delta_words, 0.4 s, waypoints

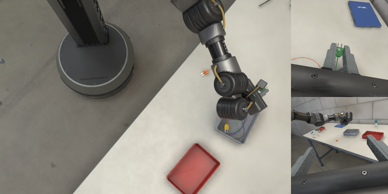R -414 660 179, 100 7 4, 4 0 -100, 110. L 416 874 208, 73 53 43, 49 2 -87, 15. Camera 1855, -1 98 20, 100 1 0

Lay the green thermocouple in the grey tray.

R right 0 L left 1 down 58 near 7 tipaway 2 cw 3 tipright 1 close 15
